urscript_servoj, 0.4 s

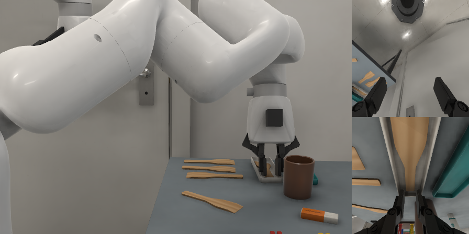R joints -17 60 41 54 -43 93 -22, 690 -349 38, -24 -20 -95, 63 -78 0, 24. L joints 24 4 13 104 -1 72 -143, 462 34 213, 0 0 -100, 0 100 0, 89. Camera -67 -736 318, 73 65 -20, 66 -75 0
servoj([-0.2885, 1.0554, 0.7116, 0.9407, -0.7471, 1.6161, -0.3768]) # right
rq_move(186) # right
servoj([0.4205, 0.0736, 0.2227, 1.8218, -0.0171, 1.2480, -2.4938]) # left
rq_move(0) # left

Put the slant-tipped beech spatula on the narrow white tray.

servoj([-0.4436, 0.8964, 0.8018, 1.1522, -0.6795, 1.4884, -0.3677]) # right
rq_move(71) # right
